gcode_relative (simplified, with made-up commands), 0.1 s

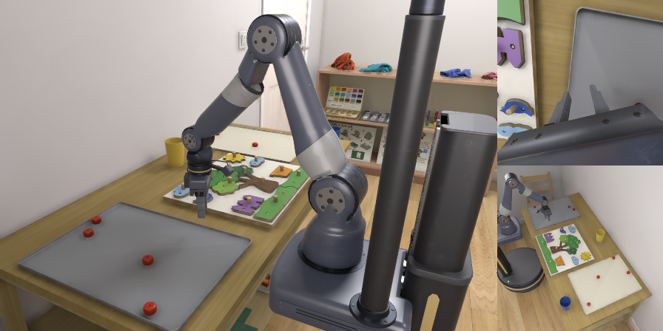R 447 -27 908, -1 -1 -100, -41 91 0, 38. Base. Camera -75 774 1449, 39 -83 -39, -90 -43 1

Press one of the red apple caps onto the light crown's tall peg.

G91 G1 X9.3 Y27.3 Z0.3 A-0.1 B0.0 C0.3 S38.1
